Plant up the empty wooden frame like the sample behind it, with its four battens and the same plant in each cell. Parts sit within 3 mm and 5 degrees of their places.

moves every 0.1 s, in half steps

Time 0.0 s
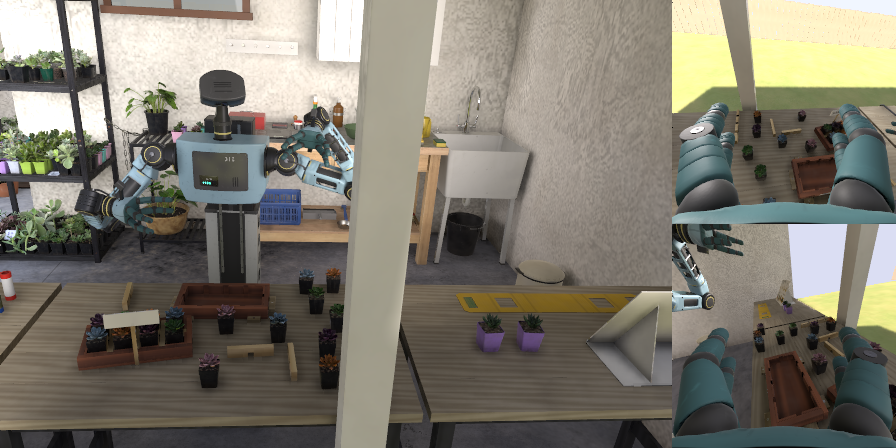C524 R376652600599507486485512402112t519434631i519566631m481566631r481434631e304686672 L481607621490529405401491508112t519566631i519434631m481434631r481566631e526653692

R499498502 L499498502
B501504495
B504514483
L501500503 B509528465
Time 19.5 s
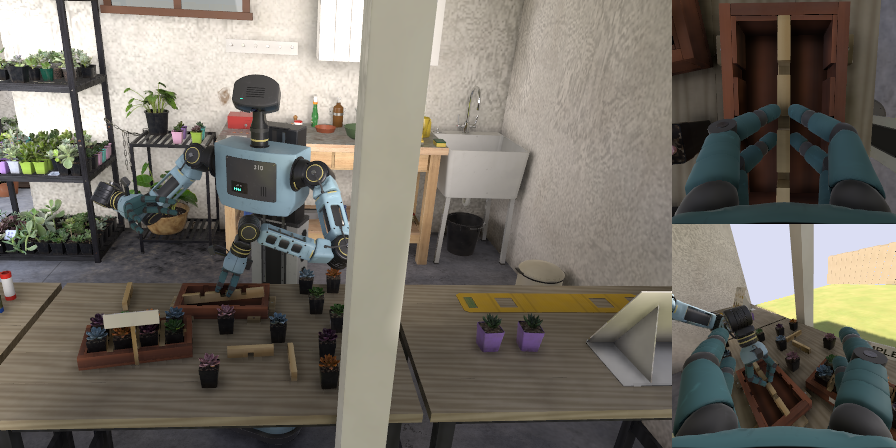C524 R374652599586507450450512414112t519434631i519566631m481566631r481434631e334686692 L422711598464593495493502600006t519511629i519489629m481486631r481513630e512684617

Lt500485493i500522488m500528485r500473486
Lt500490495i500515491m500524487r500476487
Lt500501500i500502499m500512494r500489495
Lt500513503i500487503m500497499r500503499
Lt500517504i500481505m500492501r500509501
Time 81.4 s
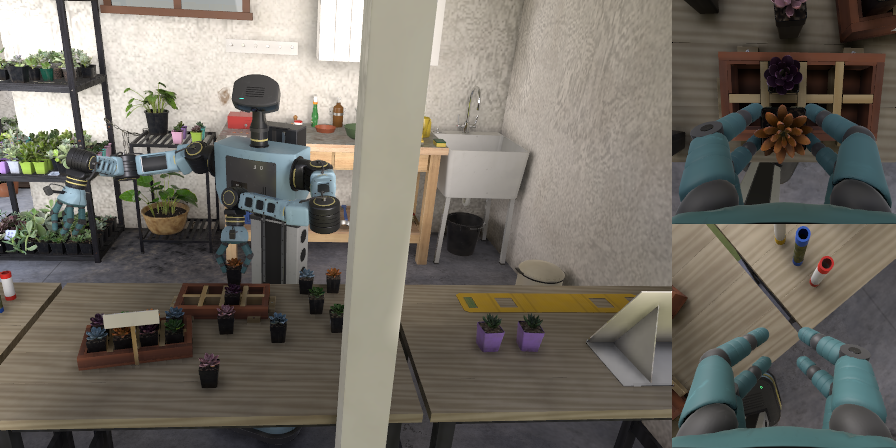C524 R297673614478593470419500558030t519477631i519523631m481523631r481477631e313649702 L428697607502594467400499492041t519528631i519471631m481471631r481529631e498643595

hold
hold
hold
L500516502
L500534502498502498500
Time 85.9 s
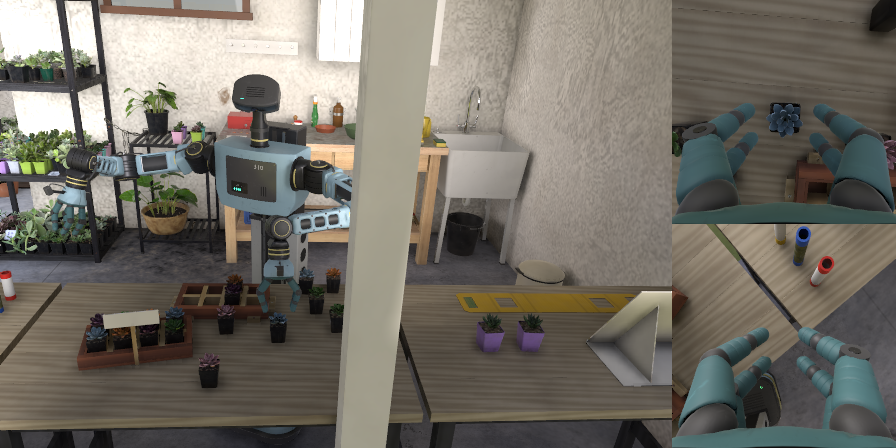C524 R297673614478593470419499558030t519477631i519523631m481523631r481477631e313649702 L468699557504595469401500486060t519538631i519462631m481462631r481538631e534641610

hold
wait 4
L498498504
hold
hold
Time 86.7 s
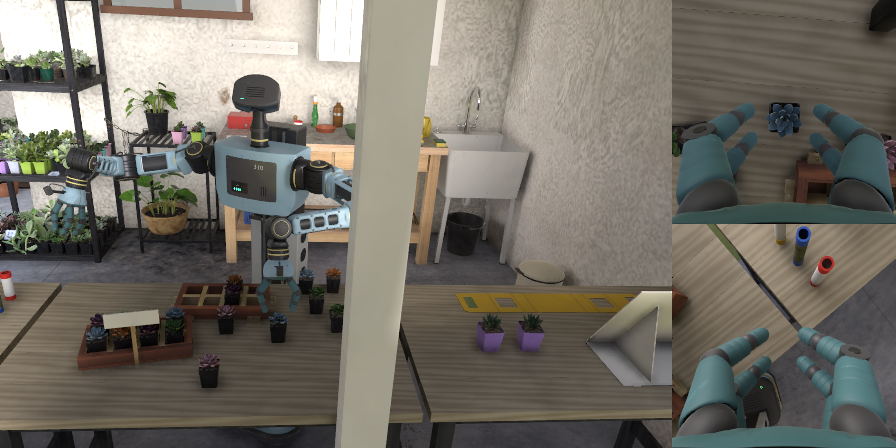C524 R297673614478593470419499558030t519477631i519523631m481523631r481477631e313649702 L468699557504595469401500486060t519538631i519462631m481462631r481538631e534641610

hold
hold
L502516500500502500500
L502534500500504500500t500499500i500501500m500501500r500499500
L502554500t500495500i500507500m500507500r500493500e494510496
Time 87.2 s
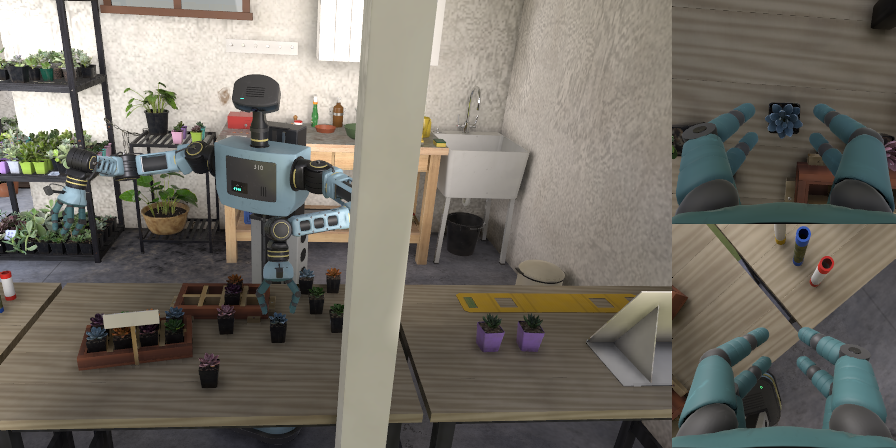C524 R297673614478593470419499558030t519477631i519523631m481523631r481477631e313649702 L468701557504595469401500487060t519538631i519462631m481462631r481538631e534642610

L500564500t500497500i500503500m500503500r500497500e494514496
L500562500500502502500t500496500i500506500m500505500r500494500e494512496
L500552502t500500501i500499500m500499500r500501500
L502530502m500499500r500501500
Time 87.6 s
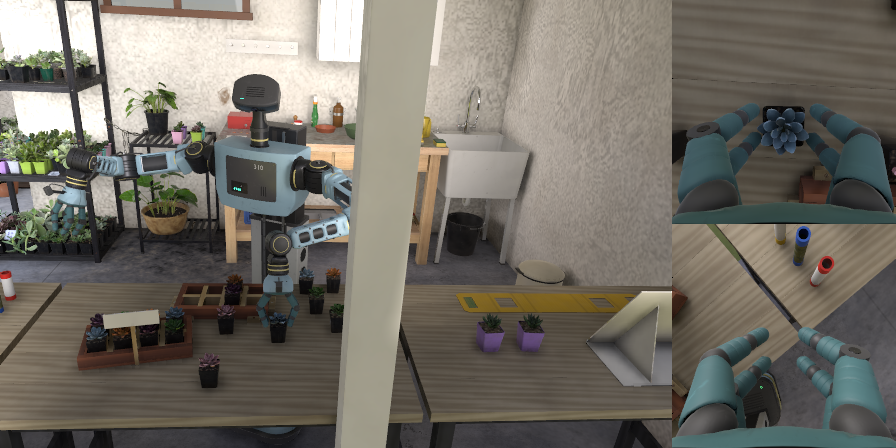C524 R297673614478593470419499558030t519477631i519523631m481523631r481477631e313649702 L468711557503595469401500489051t519534631i519467631m481466631r481533631e533644609

Lt500501500m500499500
hold
Lt500495500i500505500m500505500r500495500
Lt500495500
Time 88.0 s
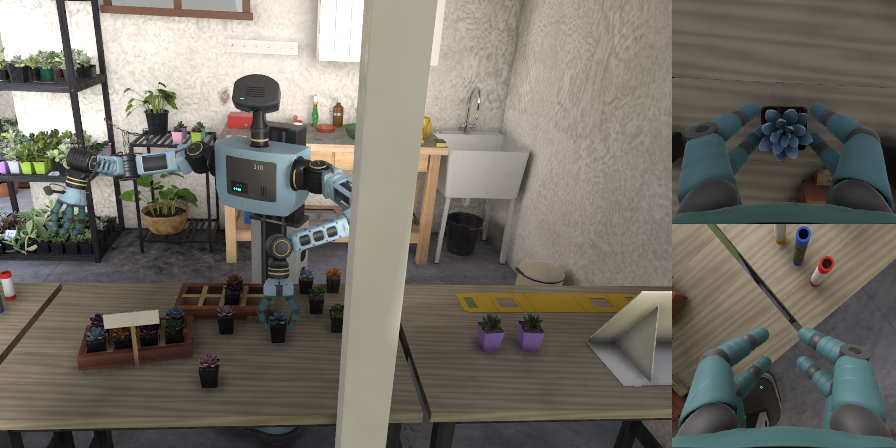C524 R297673614478593470419499558030t519477631i519523631m481523631r481477631e313649702 L468713557503595469401499489052t519534631i519466631m481466631r481534631e533644609

Lt500495500m500505500
Lt500495500i500505500m500505500r500495500
Lt500499500i500501500m500505500r500495500
Lt500498499i500503499m500503499r500497499
Lt500494498i500509498m500509498r500492498
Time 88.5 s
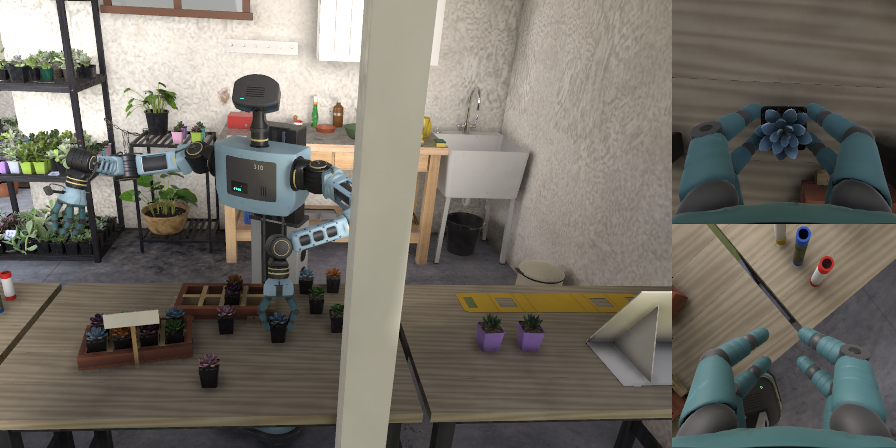C524 R297673614478593470419499558030t519477631i519523631m481523631r481477631e313649702 L468713557503595469401499489045t519530632i519469631m481470632r481530631e533644609

Lt500490498i500515497m500515497r500486497
Lt500490498i500516497m500516496r500485497
hold
hold
L500480502i500515496
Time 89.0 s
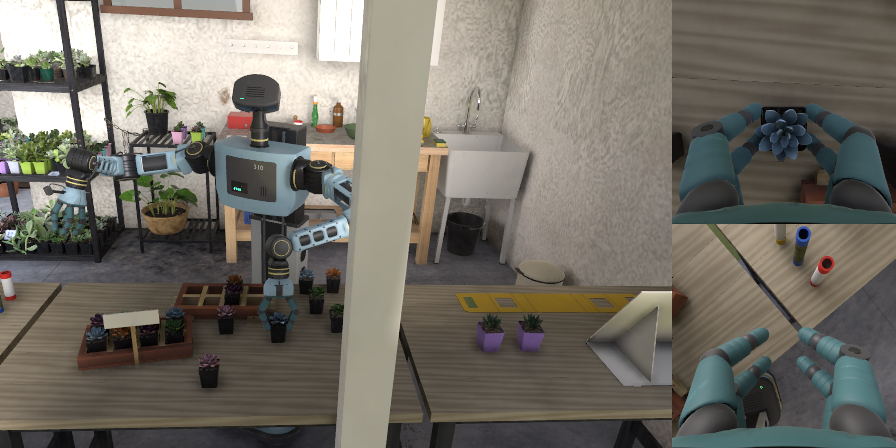C524 R297673614478593470419499558030t519477631i519523631m481523631r481477631e313649702 L468713557503595469401499489042t519529631i519471631m481471631r481529631e533644609

L500456502
L500418502
L496388504
L477372511
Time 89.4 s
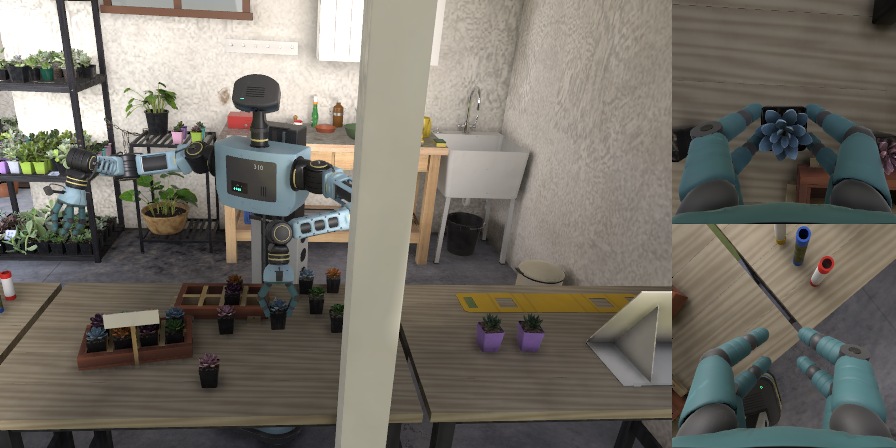C524 R297673614478593470419499558030t519477631i519523631m481523631r481477631e313649702 L468699557503595469401499489042t519529631i519471631m481471631r481529631e534641610

L447376525
L408412544
L375452558500502500500e412484443
L356484565e390492441
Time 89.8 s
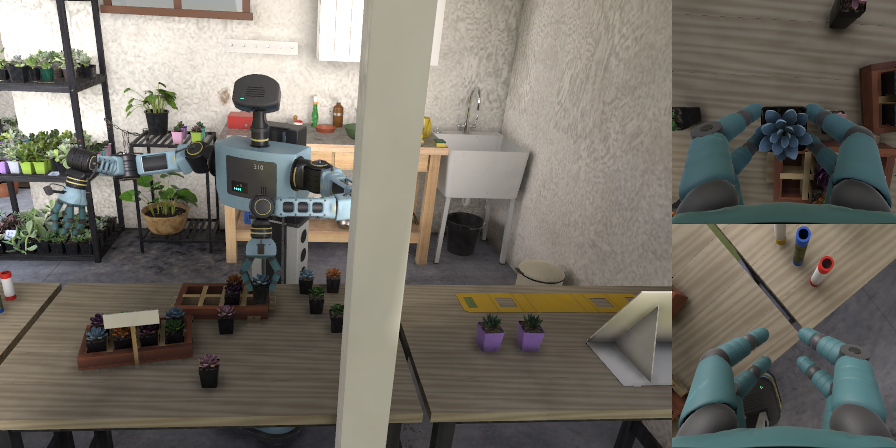C524 R297673614478593470419499558030t519477631i519523631m481523631r481477631e313649702 L452686564503595469401499489042t519529631i519471631m481471631r481529631e526637604

L350496569500504500500e375492447
L352500569
L352502569
L356514569500504502500
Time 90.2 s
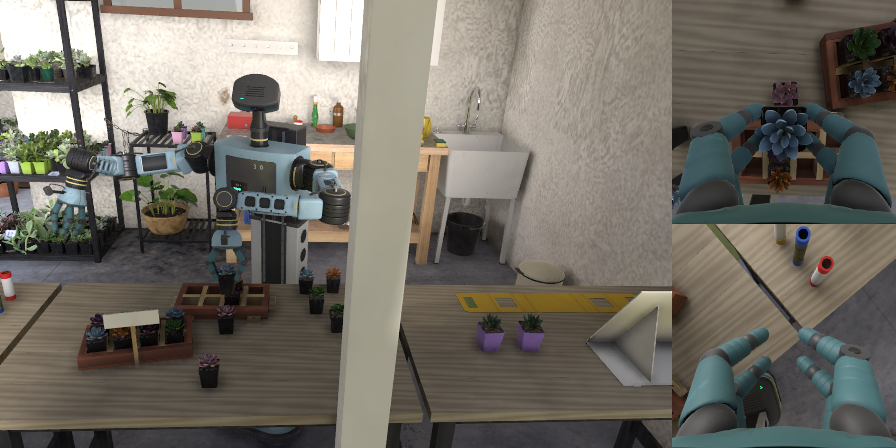C524 R297673614478593470419499558030t519477631i519523631m481523631r481477631e313649703 L426686575503595469400500490042t519529631i519471631m481471631r481529631e504636596

L358530567
L369544562
L385552555500502502500
L412546543
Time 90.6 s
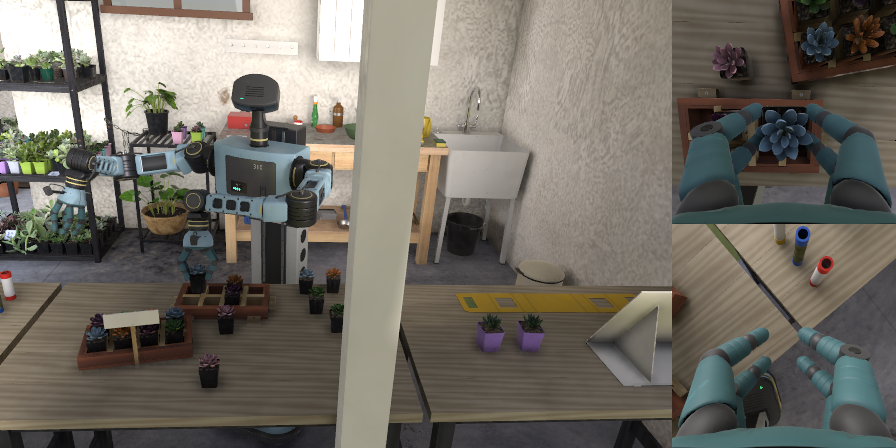C524 R297673614478593470419499558030t519477631i519523631m481523631r481477631e313649703 L404693586503595469400500492042t519529631i519471631m481471631r481529631e481639595

L440534530
L469520516
hold
hold
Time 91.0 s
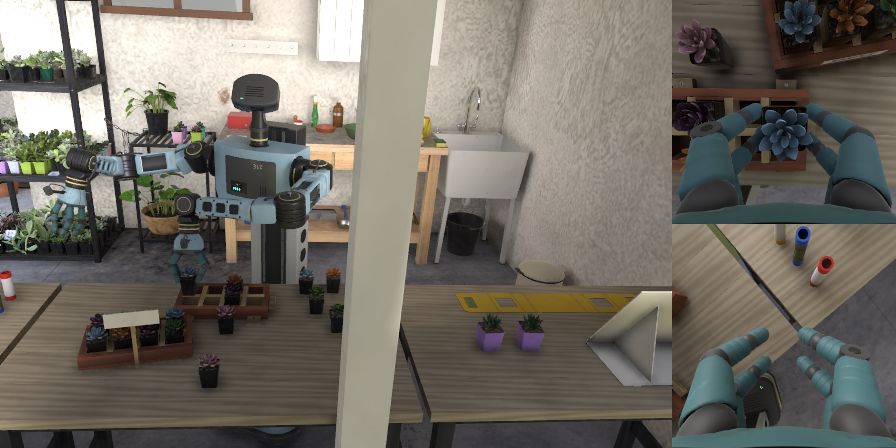C524 R297673614478593470419499558030t519477631i519523631m481523631r481477631e313649703 L398697588502595469400500492042t519529631i519471631m481471631r481529631e473642597

L502498502500502502500
hold
L502500502
L504514500
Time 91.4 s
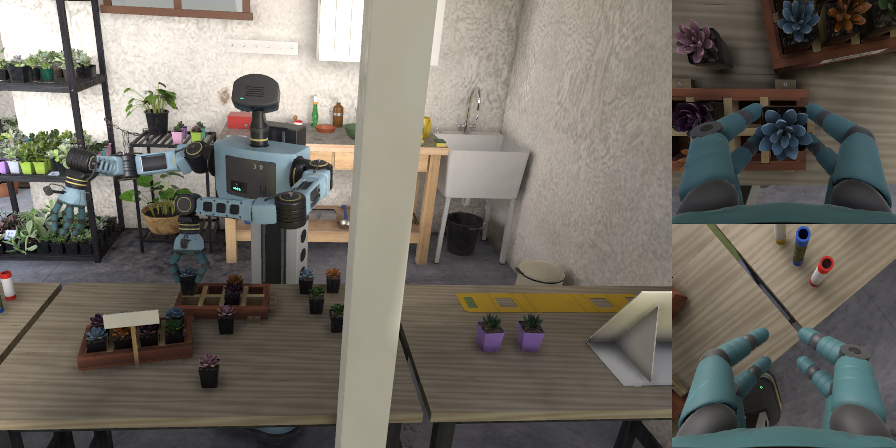C524 R297673614478593470419500558030t519477631i519523631m481523631r481477631e313649703 L398697589501595469400499493042t519529631i519471631m481471631r481529631e473642597

L504532500
L504548500500502500500
L504556500
L504550502
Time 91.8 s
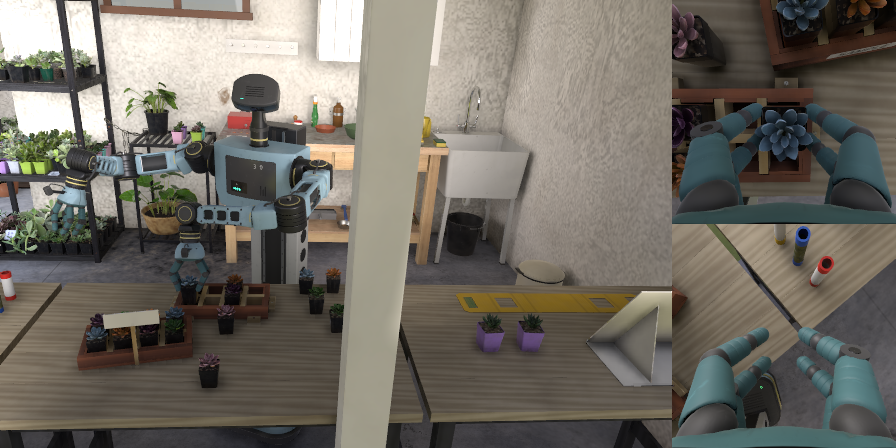C524 R297673614478593470419500558030t519477631i519523631m481523631r481477631e313649703 L398705588501595469400499494042t519529631i519471631m481471631r481529631e473645597

L502538502
L502528502
L502520502
L502512500
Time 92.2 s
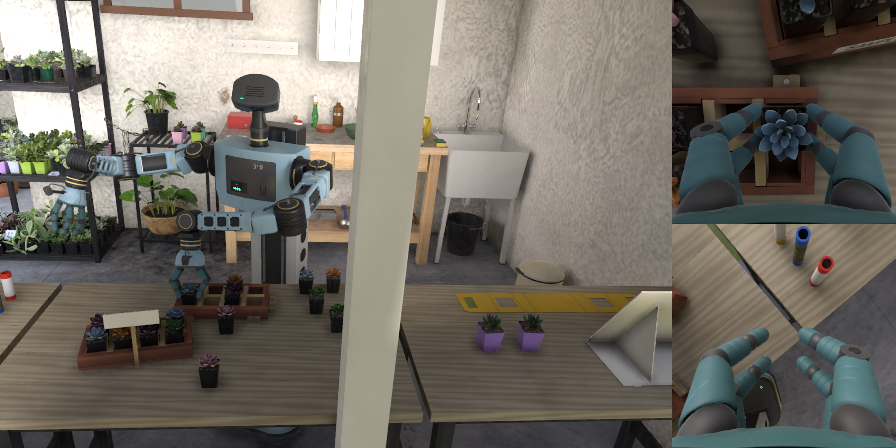C524 R297673614478593470419500558030t519477631i519523631m481523631r481477631e313649703 L398710588501595469400499494042t519529631i519471631m481471631r481529631e473648598

hold
L502500502
hold
hold
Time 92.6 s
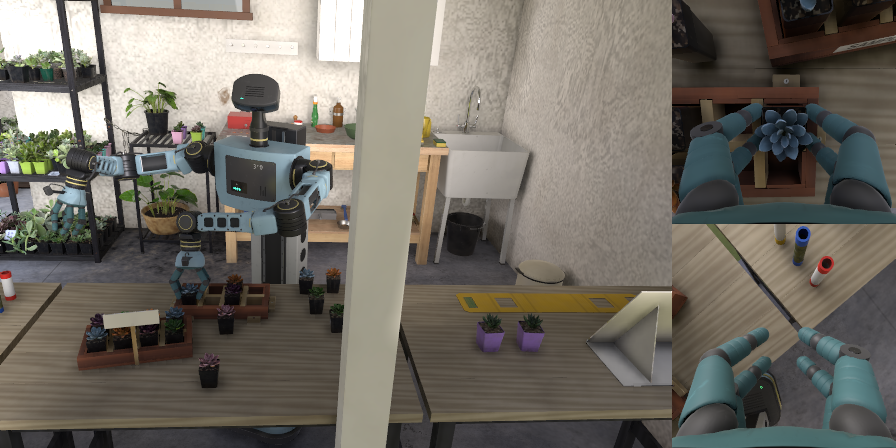C524 R297673614478593470419500558030t519477631i519523631m481523631r481477631e313649703 L398711588501595469400499494042t519529631i519471631m481471631r481529631e473648598

hold
hold
L504498500
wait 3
Lt500493499i500511498m500511498r500489498
Lt500498499i500504499m500504499r500496499
L504498502t500501500i500499500m500499500r500501500
Lt500503500i500497500m500497500r500503500
Lt500505500i500495500m500495500r500505500
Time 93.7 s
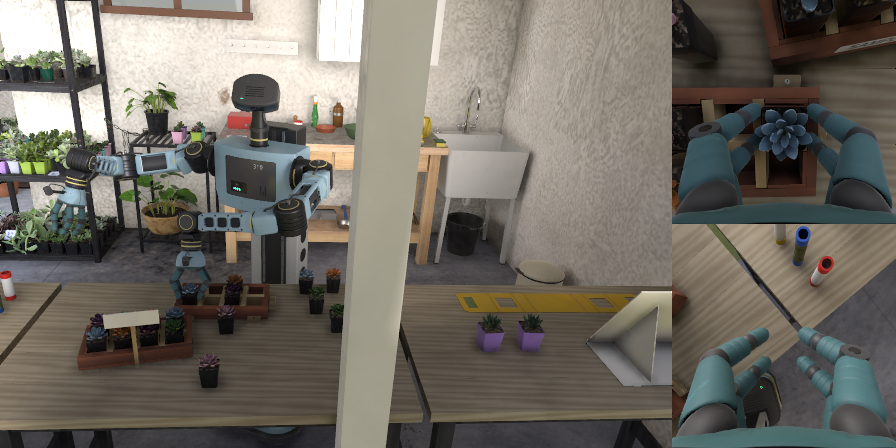C524 R297673614478593470419500558030t519477631i519523631m481523631r481477631e313649703 L398711588501595469400499494045t519531631i519469631m481469631r481531631e473648598

Lt500507500i500493500m500492500r500507500
Lt500505500i500495500m500494500
Lr500503500
Lm500499500
hold
L502496500
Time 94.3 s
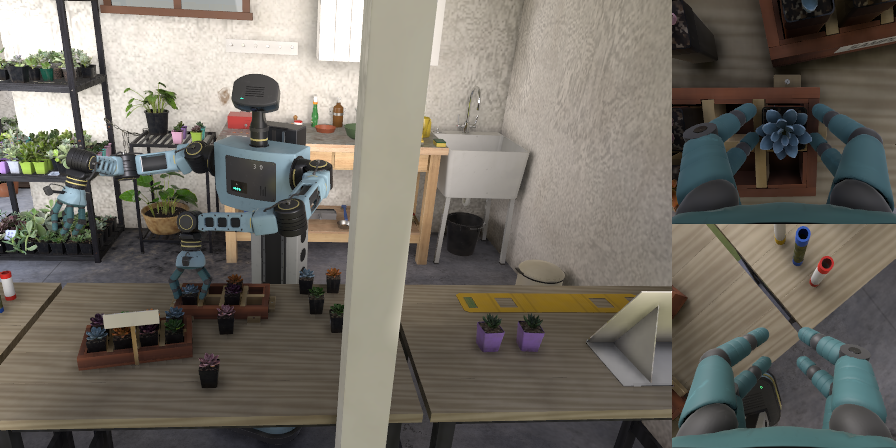C524 R297673614478593470419500558030t519477631i519523631m481523631r481477631e313649703 L398711588501595469400499494057t519537631i519463631m481463631r481537631e473648598

L502484500
L502466502
L502440502
L502416502
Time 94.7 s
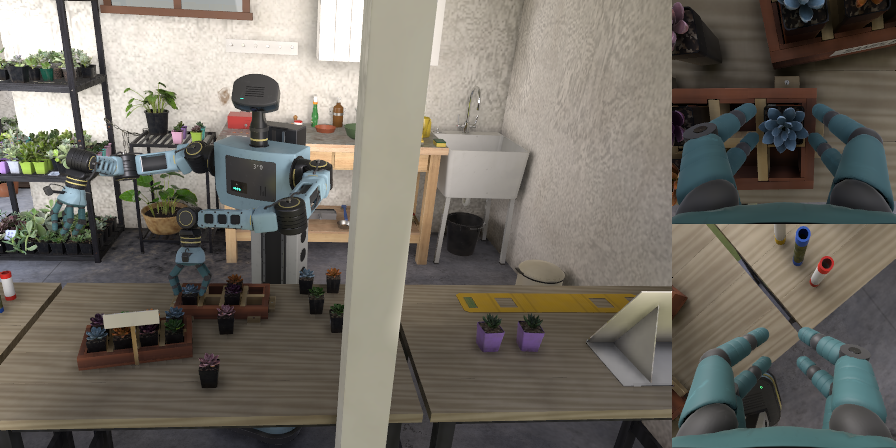C524 R297673614478593470419500558030t519477631i519523631m481523631r481477631e313649703 L398707588501595469400499494057t519537631i519463631m481463631r481537631e474646598

L502402502
L502400502
L504418500
L504440500
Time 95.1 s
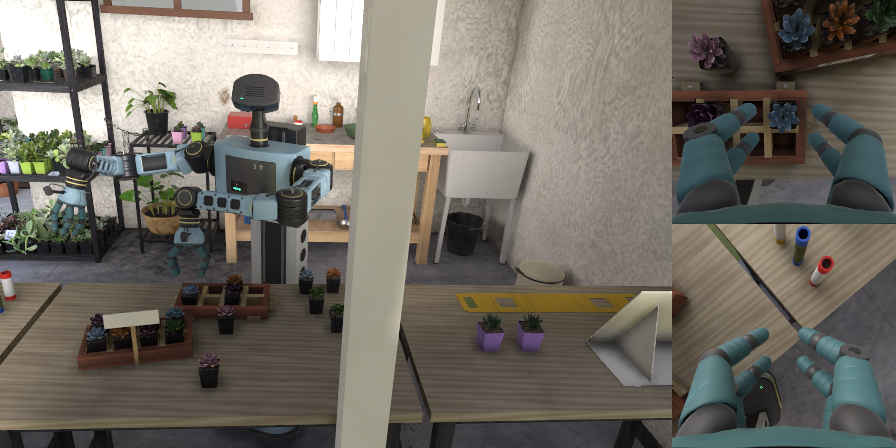C524 R297673614478593470419500558030t519477631i519523631m481523631r481477631e313649703 L398690588501595469400499494057t519537631i519463631m481463631r481537631e474638597

L502466500
hold
hold
hold
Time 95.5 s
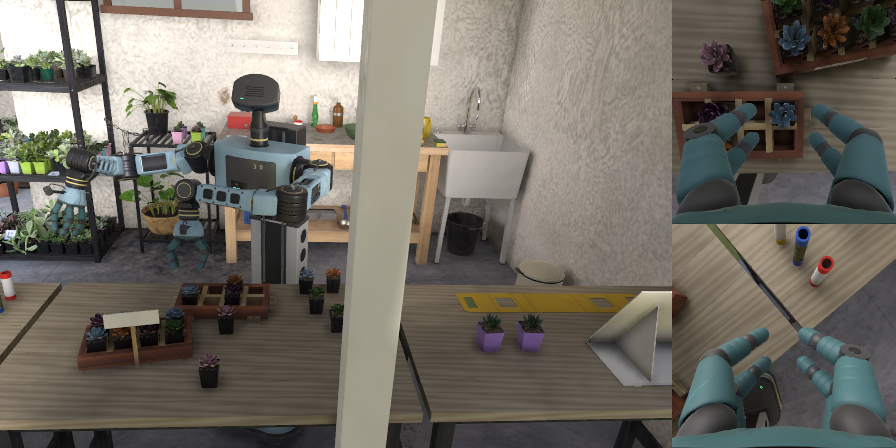C524 R297673614478593470419500558030t519477631i519523631m481523631r481477631e313649703 L398686588501595469400499494057t519537631i519463631m481463631r481537631e474637597

hold
E492500
E469500
E436499
E401499
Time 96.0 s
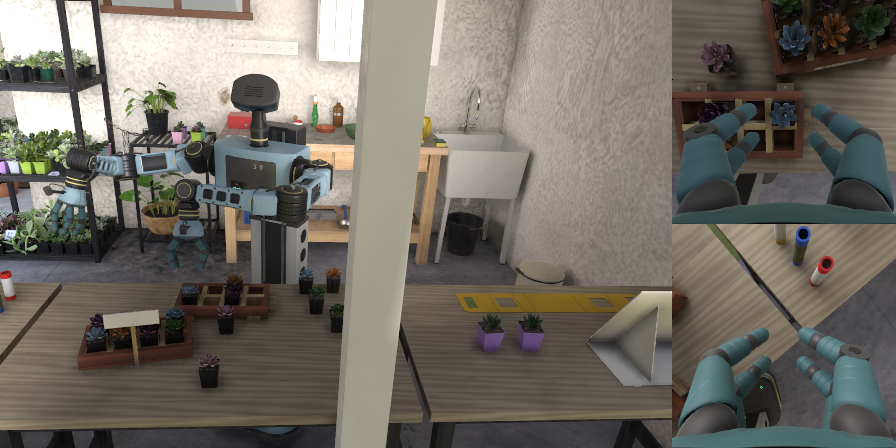C524 R297673614478593470419500558030t519477631i519523631m481523631r481477631e313649703 L398686588501595469400499494057t519537631i519463631m481463631r481537631e474637597

E375499
E365499
E371499
L504498502 E395499
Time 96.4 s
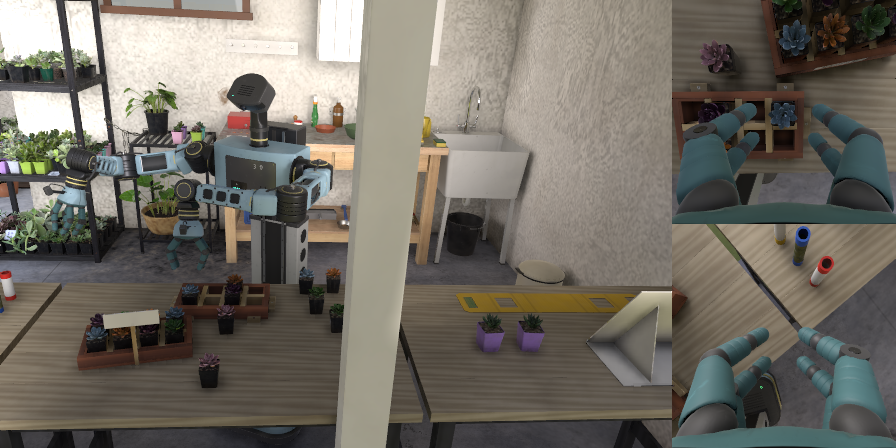C524 R297673614478593470419500558030t519477631i519523631m481523631r481477631e313649703 L398686588501595469400499494057t519537631i519463631m481463631r481537631e474637597

E431499
hold
hold
hold
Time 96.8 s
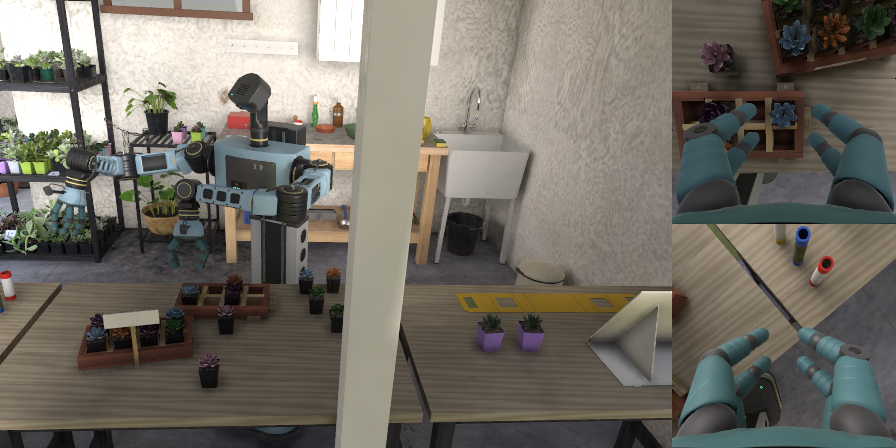C524 R297673614478593470419500558030t519477631i519523631m481523631r481477631e313649703 L398686588501595469400499494057t519537631i519463631m481463631r481537631e474637597

hold
hold
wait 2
B499503501
B496510503
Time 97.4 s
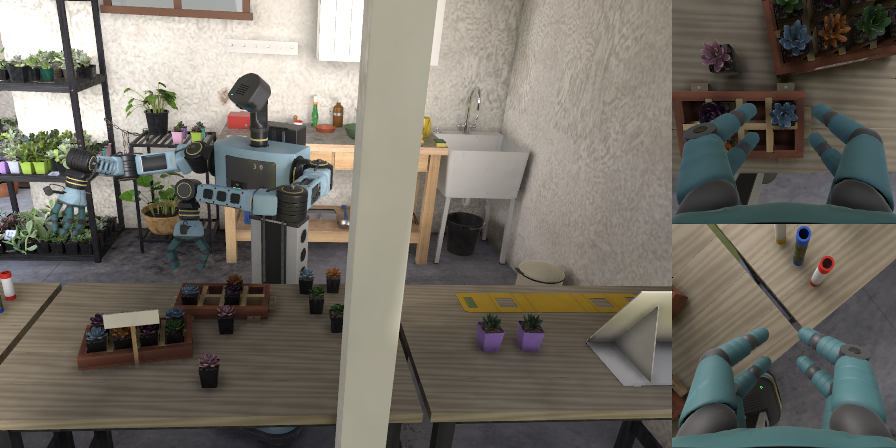C524 R297674614478593470419500558030t519477631i519523631m481523631r481477631e314649702 L398686588501595469400499494057t519537631i519463631m481463631r481537631e474637597

B491519506
B487528508
B483536511
B480543513
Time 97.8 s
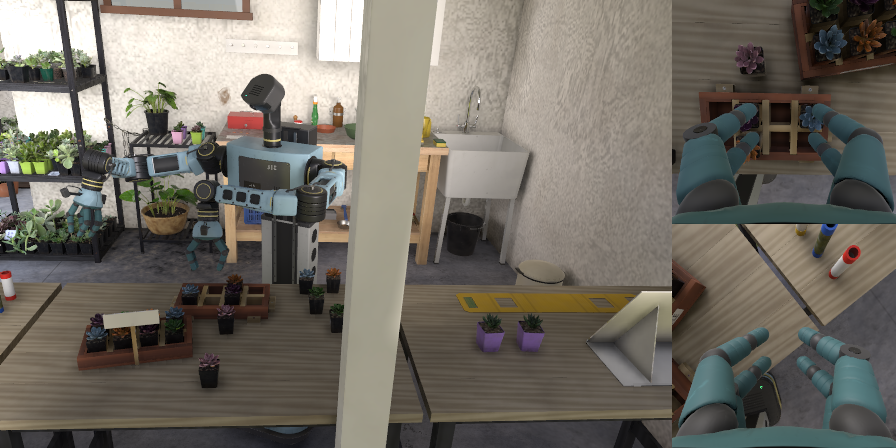C524 R310673612479593469417500556030t519477631i519523631m481523631r481477631e325649700 L412686588502595469400499491057t519537631i519463631m481463631r481537631e488636598

B477549515
B474554516
B472559518
B470563519
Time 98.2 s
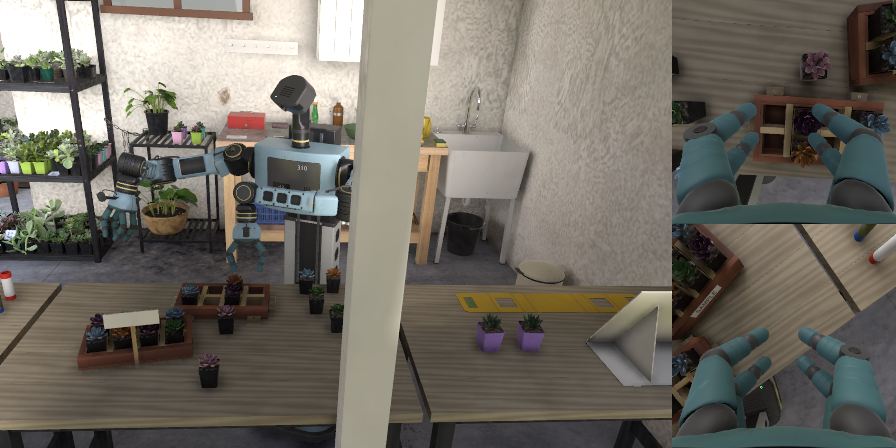C524 R343674607480593468415500552030t519477631i519523631m481523631r481477631e349649697 L446686589504595469401499486057t519537631i519463631m481463631r481537631e517637603

B469566520
B468567520
B469566520
B469565520
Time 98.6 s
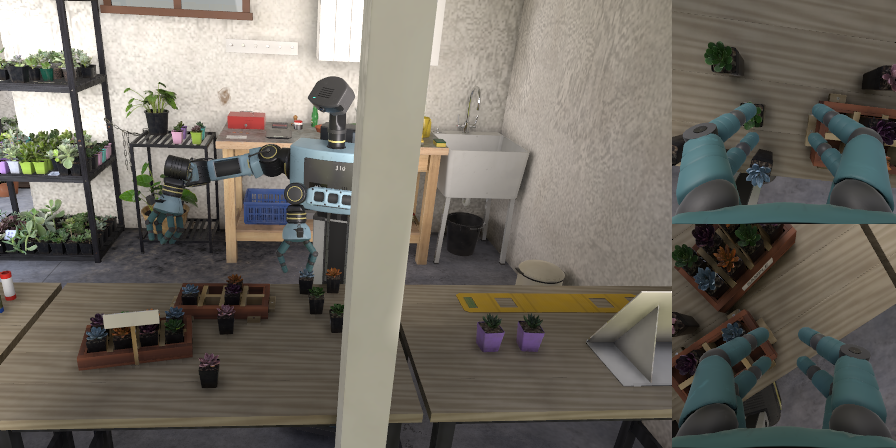C524 R375673605482593467412499548030t519477631i519523631m481523631r481477631e379649695 L478686592505595469402499481057t519537631i519463631m481463631r481537631e552637610

B470563519
B472559518
B474554517
B477549515
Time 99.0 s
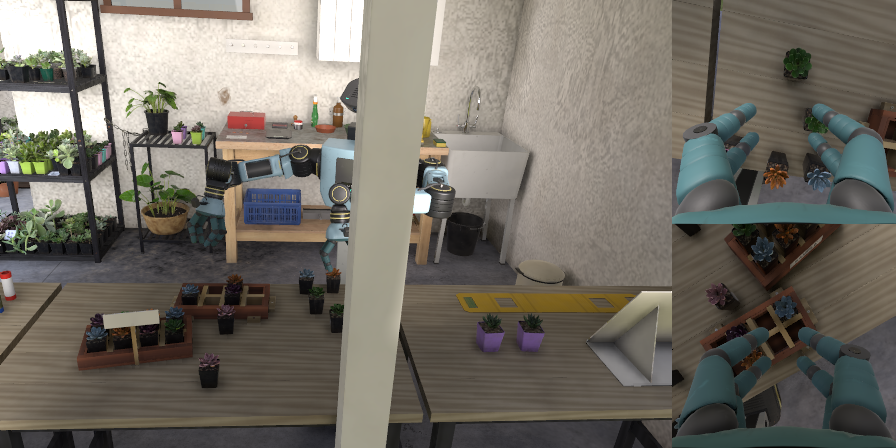C524 R410673604484593466409499542030t519477631i519523631m481523631r481477631e407649694 L515686597507595470403499476057t519537631i519463631m481463631r481537631e583637618

B480543513
B484536511
B487528509
B491519506
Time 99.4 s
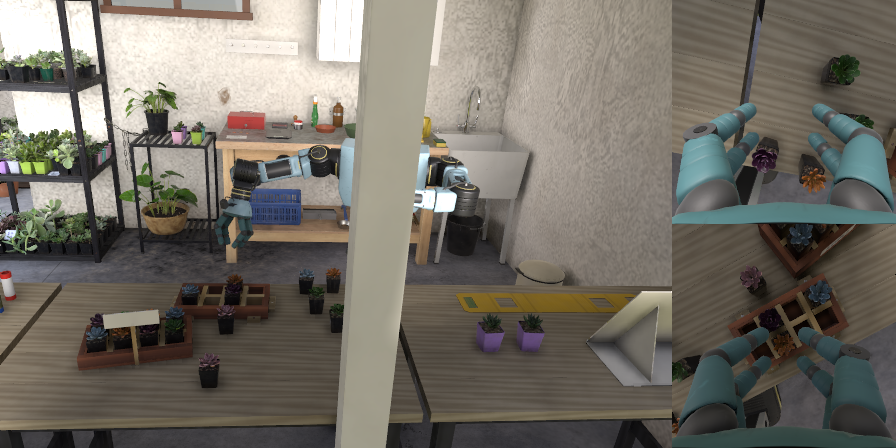C524 R429673604484593466408499540030t519477631i519523631m481523631r481477631e424649694 L533686600507595470404499473057t519537631i519463631m481463631r481537631e603637624

B495510503
hold
hold
hold
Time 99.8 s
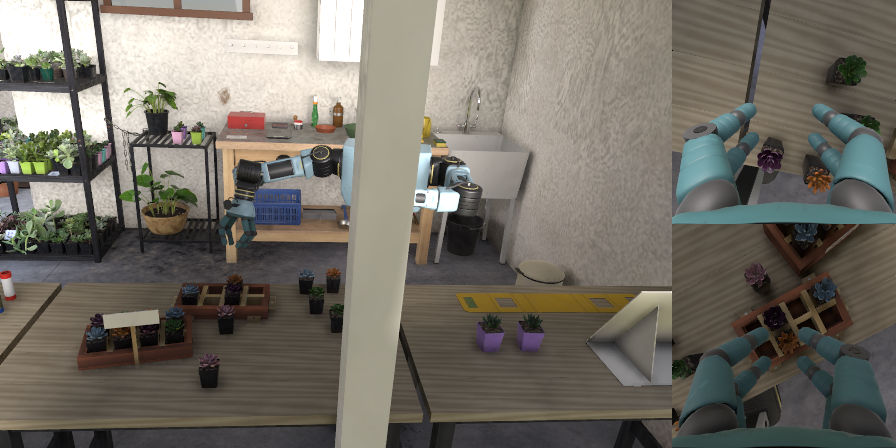C524 R430673604485593466408500539030t519477631i519523631m481523631r481477631e427649694 L534686600508595470404499472057t519537631i519463631m481463631r481537631e606637625

hold
hold
R522500507i500501500m500501500r500499500 L521496497
R539508509500498500500t500498500i500503500m500503500r500498500 L538494492
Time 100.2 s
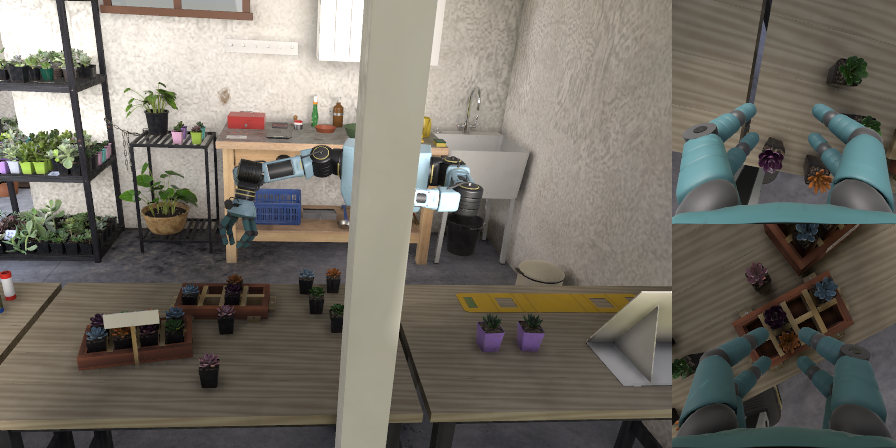C524 R431674604485593466408500540030t519477631i519523631m481523631r481477631e427649694 L536685600508595470404499472057t519537631i519463631m481463631r481537631e607636625

R571516516500496500500 L569492483500502500500
R601522520502492499500t500496500i500504500m500504500r500496500 L598488477499504498500
R627526526503490500500 L624486470497506500500
R644530530504488499500t500496500i500503500m500504500r500496500 L639482466497506500500
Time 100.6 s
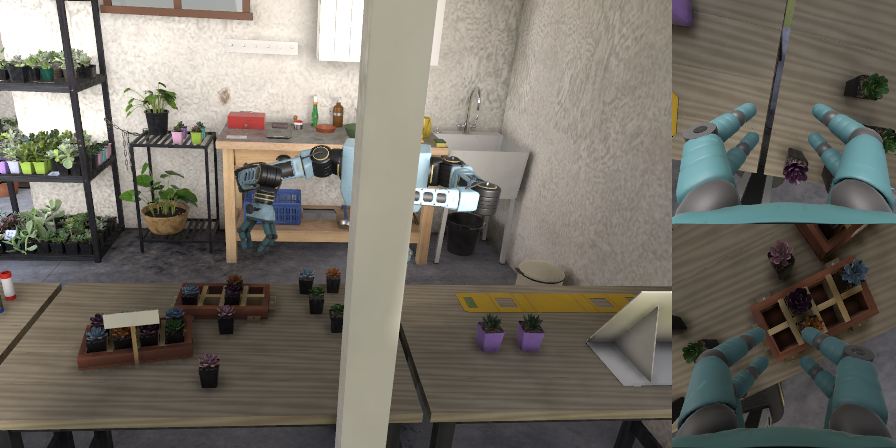C524 R445677607486593466407499536037t519473631i519527631m481527631r481474631e427651694 L549684596507595469403499474057t519537631i519463631m481463631r481537631e621636626

R648532532504486499500 L645482464497506500500
R651534532503484497500t500497500i500504500m500504500r500496500 L648482464497506497500
R648536532503482497500i500503500 L648482464497506497500
R649536531503482497500t500496500i500504500m500504500r500496500 L649482462497508497500
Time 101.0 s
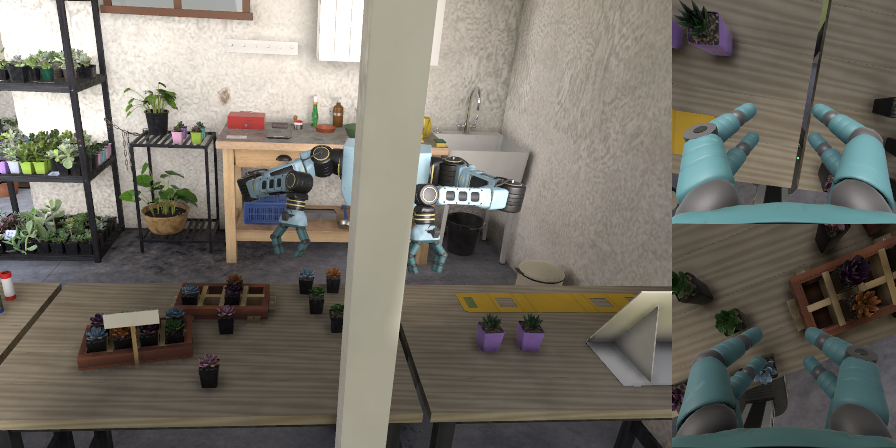C524 R470683612489593466404499528044t519470631i519530631m481530631r481470631e431656687 L574681590506594467402499478057t519537631i519463631m481463631r481537631e643635634

R651534532504482499500t500497500 L649482462497508497500
R651532532504482499500t500496500i500504500m500504500r500496500e553530426 L648482464496508498500
R651532532504482499500e555512422 L648482464496508498500
R648534532503484497500t500496500i500504500m500504500r500496500e556496421 L646482462496508498500
